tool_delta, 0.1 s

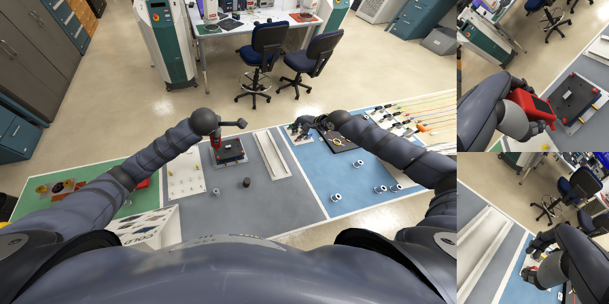R 334 583 459, 0 100 0, -25 0 97, 25, tips 15 27 125, 24 67 126, 6 66 125, -10 40 66, -22 39 60. L -47 494 375, 0 100 -2, -1 -1 -100, 36, tips 15 -21 124, 21 -72 125, 4 -72 125, -13 -69 122, -28 -67 109. Base. Head 0 59. Camera 734, 0 85 52, 100 0 0

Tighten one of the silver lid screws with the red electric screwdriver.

R500500500500500500501t500500500m500500500r500500500l500500500 L500501507500500500485t500469490i500517495m500509497r501506498l500500500 B500500500
